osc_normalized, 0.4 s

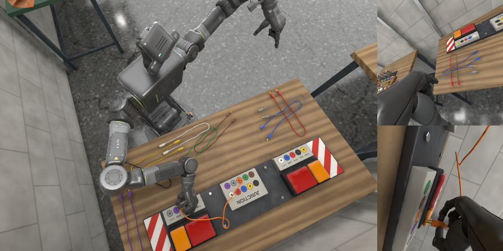R 552 -386 922, 1 -94 -35, 100 0 1, 2, tips 18 34 106, 21 57 108, 6 45 62, -10 43 55, -22 42 50. L 355 452 1137, 0 0 -100, -100 0 0, 72, tips 15 12 123, 15 -106 124, 6 -44 75, -10 -40 66, -21 -39 59. Base. Camera 517 -243 1781, -23 21 -95, 75 66 -4

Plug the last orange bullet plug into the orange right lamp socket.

[0.013, 0.008, -0.069, -0.078, -0.130, -0.001, 0.99, 0.009, 0.000, 0.000, 0.000, 0.000, 0.000, 0.000, 0.000, 0.000, 0.000, 0.000, 0.000, 0.000, 0.000, 0.000, 0.000, 0.000, 0.000, 0.000, 0.000, 0.000, -0.50, 0.000, 0.000, 0.000, 0.000, 0.000, 0.000, 0.000, 0.000, 0.000, 0.000, 0.000, 0.000, 0.000, 0.000, 0.000, 0.000, 0.000, 0.000]
